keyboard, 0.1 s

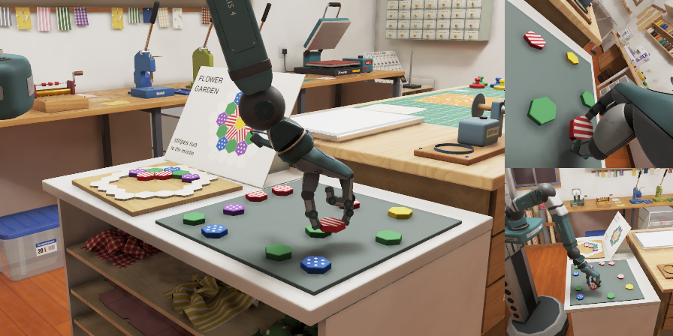R 134 339 929, 7 99 -9, 97 -4 23, 24, tips 15 19 125, 15 72 126, 6 44 65. Base. Camera 399, 0 25 97, 100 1 0

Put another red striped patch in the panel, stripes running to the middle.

> a11 w20 q2 x15
